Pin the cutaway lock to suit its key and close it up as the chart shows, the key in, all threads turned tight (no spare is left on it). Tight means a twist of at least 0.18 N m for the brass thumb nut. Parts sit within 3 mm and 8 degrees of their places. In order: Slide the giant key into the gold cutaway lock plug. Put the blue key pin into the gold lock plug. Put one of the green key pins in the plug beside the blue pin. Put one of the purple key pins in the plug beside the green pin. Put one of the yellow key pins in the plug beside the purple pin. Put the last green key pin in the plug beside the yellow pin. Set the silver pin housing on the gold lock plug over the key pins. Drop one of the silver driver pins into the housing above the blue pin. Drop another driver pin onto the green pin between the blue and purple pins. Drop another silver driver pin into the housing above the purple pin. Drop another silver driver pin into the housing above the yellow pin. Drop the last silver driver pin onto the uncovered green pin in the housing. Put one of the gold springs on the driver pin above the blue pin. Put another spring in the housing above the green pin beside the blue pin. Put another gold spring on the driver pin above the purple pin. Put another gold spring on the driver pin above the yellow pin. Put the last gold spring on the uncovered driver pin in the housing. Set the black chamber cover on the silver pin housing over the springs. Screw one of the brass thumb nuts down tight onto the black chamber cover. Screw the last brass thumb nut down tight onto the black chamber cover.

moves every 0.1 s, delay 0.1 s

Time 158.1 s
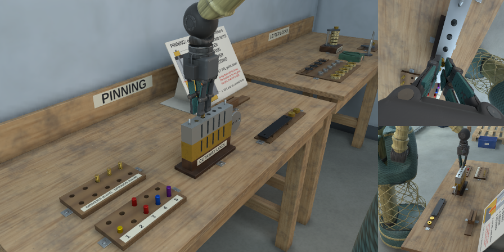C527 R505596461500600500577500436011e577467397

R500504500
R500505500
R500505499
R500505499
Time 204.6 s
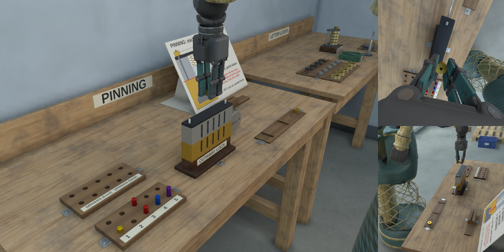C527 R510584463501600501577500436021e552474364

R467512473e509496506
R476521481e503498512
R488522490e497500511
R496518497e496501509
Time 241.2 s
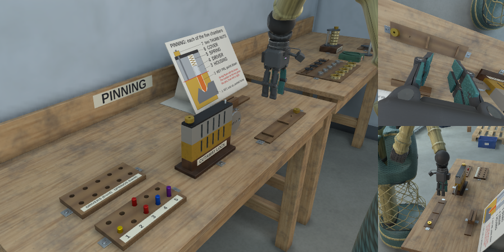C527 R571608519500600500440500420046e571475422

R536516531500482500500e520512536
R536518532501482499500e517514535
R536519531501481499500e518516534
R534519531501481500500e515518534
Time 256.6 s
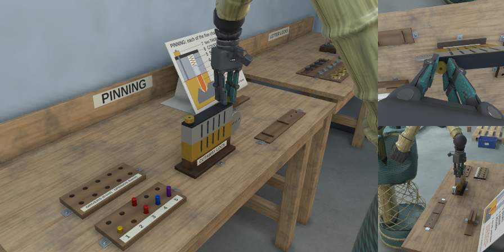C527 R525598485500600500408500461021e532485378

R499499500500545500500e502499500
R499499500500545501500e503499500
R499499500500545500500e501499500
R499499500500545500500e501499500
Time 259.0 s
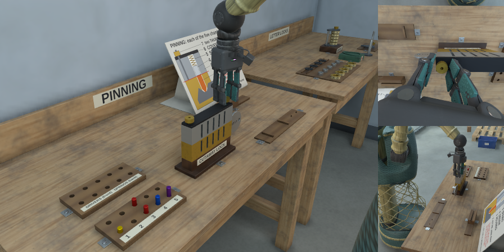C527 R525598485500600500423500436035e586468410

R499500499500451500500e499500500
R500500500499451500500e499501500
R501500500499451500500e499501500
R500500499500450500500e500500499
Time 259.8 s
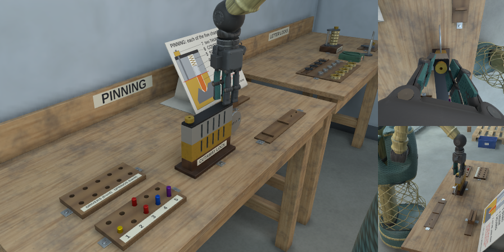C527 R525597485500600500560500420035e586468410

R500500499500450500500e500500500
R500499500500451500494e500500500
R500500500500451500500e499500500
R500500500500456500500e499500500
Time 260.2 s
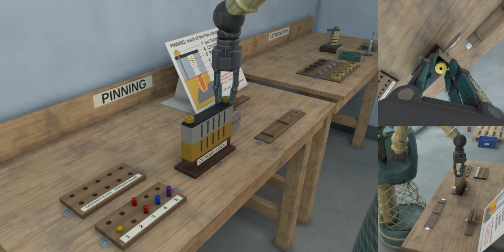C527 R525597485500600500599500483029e586468410

R500500499500475500500
hold
hold
hold
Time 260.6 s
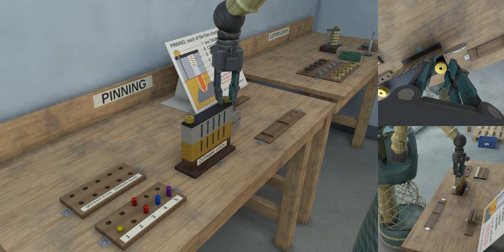C527 R525598485500600500599500515029e587468411

hold
R500499500500523500485e477500484
R500499500500546500500
R498499498500554500500e451504466
R500499499500555500500
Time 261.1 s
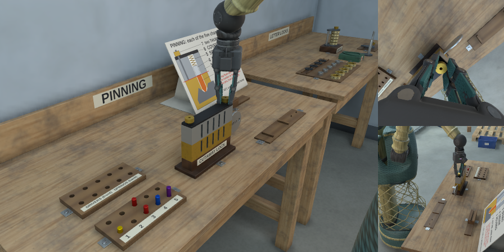C527 R525598485500600500598500480021e578468404

R500499500500555499500
R500499500501554499492e448514469
R499499500501555499500
R499499500501555499500e448522472
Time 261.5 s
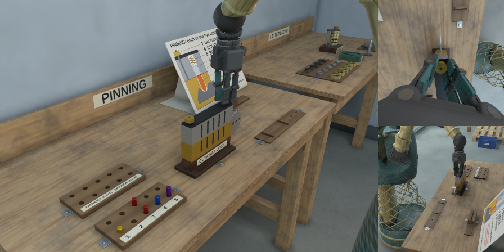C527 R525598485499600499542500409021e557472391

R499499500501554499500
R499499500501553499500e453526477
R499499500501551500500e463522482
R499499500501548500500e480512491
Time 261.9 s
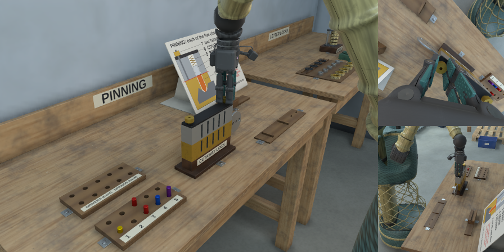C527 R525598485500600499461499408021e537482380

R499499500501545499500e494504497
R499499500500545500500e500500499
R499499500500545500500e502499500
R499499500501545500500e502499500
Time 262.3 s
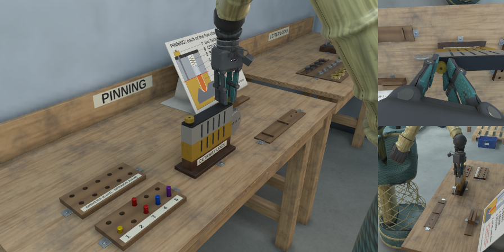C527 R525598485500600500411500455021e532485378

R499499500501545500500e501499500
R499499500500545500500e500500499
R499499500500545501500e501499499
R499499500501545500500e501499500
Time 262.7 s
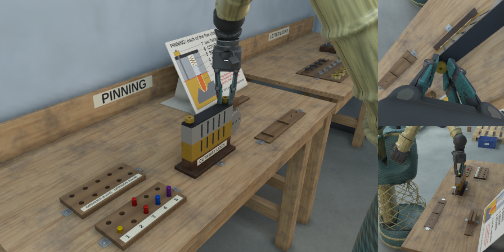C527 R525598485500600500403500523021e532485378

R499499500501546500500e503498500
R499499500500546501500e503498500
R499499500500545501500e501499500
R499499500501545500500e501499500
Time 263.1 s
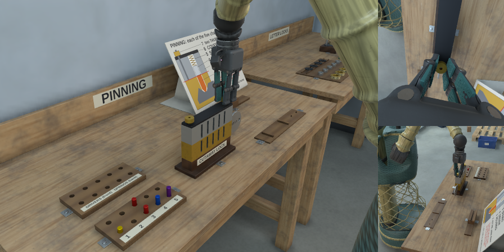C527 R525598485500600500440501580021e532485378

R499499500501546500500e501499499
R499499500501545501500e502499500
R499499500501532501510e507495502
R499499500500495500504
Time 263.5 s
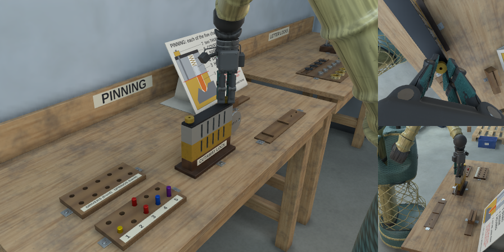C527 R525598485500600500503500600021e531485378

R500499500500460500513e539476517
R501499500500447501500
R502499499500445501500
R500499499500445500500
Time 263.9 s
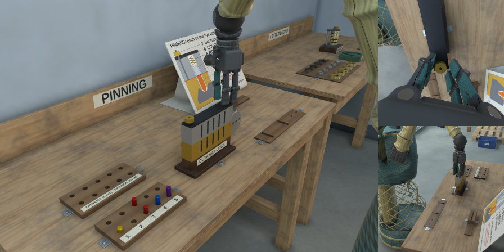C527 R525597485500600500449500586035e545477384

R499500500500446500500
R500500500499446500500
R501499500499446500500
R501499500500446500500
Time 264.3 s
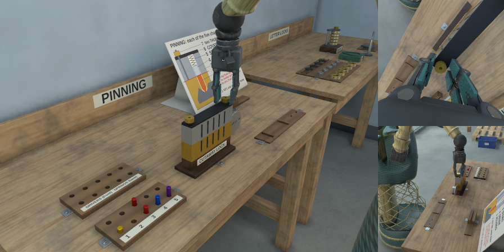C527 R525598485500600500402500519035e566470396

R500500499500446500500
R500500499500448500500e536500526
R500500500500450500500e517501513
R499499499500451500500e504501503
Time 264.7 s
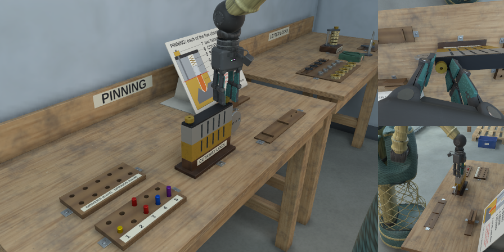C527 R525598485500600500419500442035e585468410

R499499499500451500500e499500500
R500500500500451500500e499500500
R501500500499451500500e499500500
R500500499499451499500e499500500
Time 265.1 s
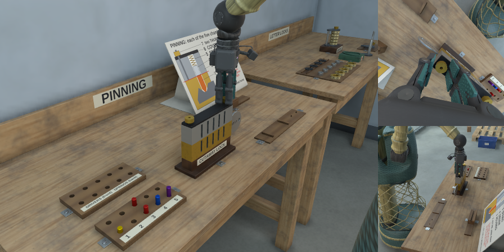C527 R525598485500600500481500402035e586468410

R500499499500450500500e499500499
R500500499500450500500e500500499
R500500500500450500500e500500500
R500500500500451500500e500500500
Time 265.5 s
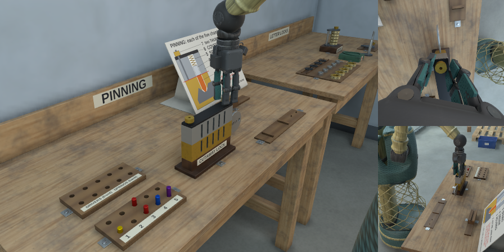C527 R525598485500600500554500416035e586468410

R500499500500451500500e500500499
R500499499500450500495e500500499
R500500499500450500500e499500500
R500500500500452500500e499500500
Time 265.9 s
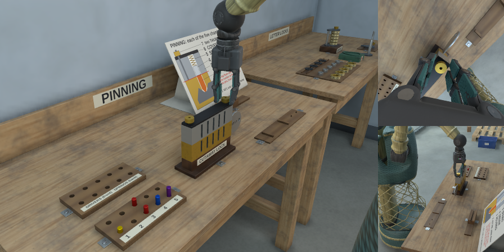C527 R525597485500600500597500476032e586468410

R500500500500468500500e500500500
R500499499500488500500
hold
R500500500500500500500
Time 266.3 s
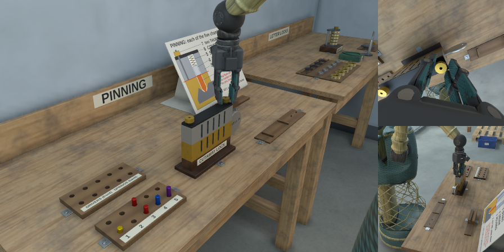C527 R525597485500600500599500515030e586468410

hold
hold
hold
R500499499500523500485e478500484
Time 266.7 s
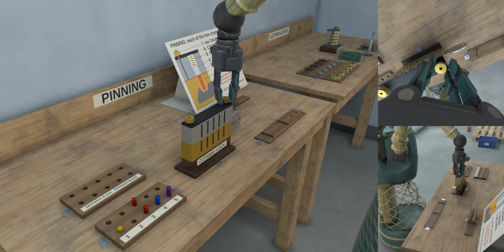C527 R525598485500600500599500515030e587468411

R500499499500546500500
R498499498501554500500e451504466
R500499499501555500500
R500499500500555500500e449511468
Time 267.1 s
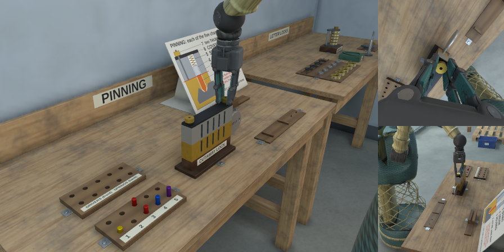C527 R525598485500600500587500451021e573468400

R500499500500555499492
R499499500501555499500e448518471
R499499500501554499500
R499499500501554499500e450524475
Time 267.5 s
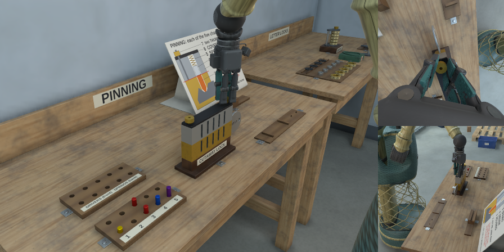C527 R525598485499600499521500402021e552474388

R499499500501554499500
R499499500501550499500
R499499500501547500500e481512491
R499499500501546500500e495503497
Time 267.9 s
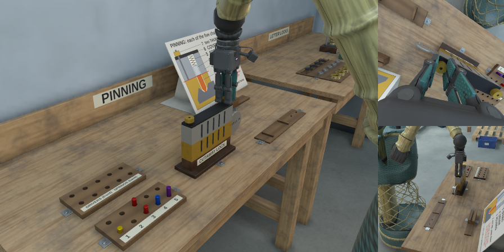C527 R525598485500600500445500416021e533484378

R499499500501545500500e500500499
R499499500500545500500e502499500
R499499500500545500500e502499500
R499499500500545500500e501499499
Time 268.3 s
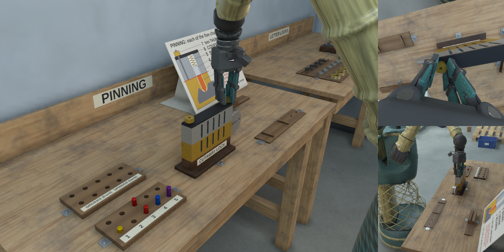C527 R525598485500600500404500471021e532485378

R499499500501545500500e500500499
R499499500501546500500e500500499
R499499500500546500500e501499500
R499499500500545501500e502498501
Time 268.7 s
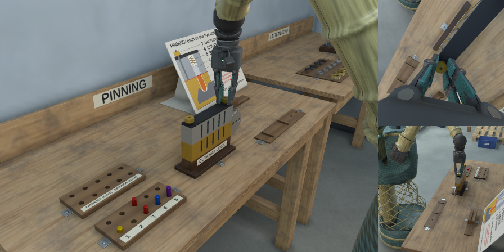C527 R525598485500600500408500540021e532485378

R499499500500545501500e502498500
R499499500500545500500e502499500
R499499500501545500500e502499500
R499499500501546500500e501499499
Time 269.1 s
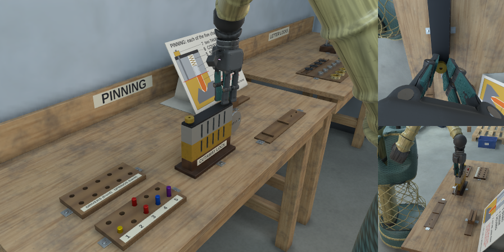C527 R525598485500600500447501585021e532485378

R499499500501545501500e501499500
R499499500501532501510e507495502
R499499500500495500504
R500499500500461500514
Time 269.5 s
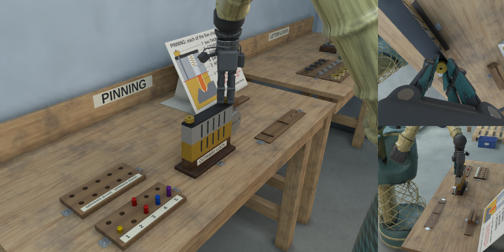C527 R525598485500600500504500600021e532485378

R500499500500447501500e549473521
R500499500499444501500
R500499500499444500500
R500499499500445500500
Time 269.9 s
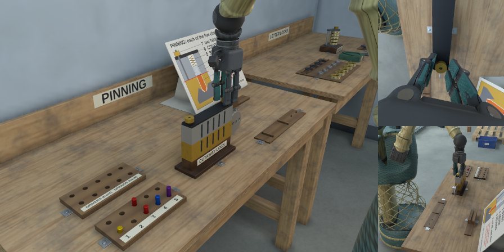C527 R525598485500600500432500574035e550475387

R500499499500445501500
R500499500499445500500
R500500500499446500500
R500500500499447500500
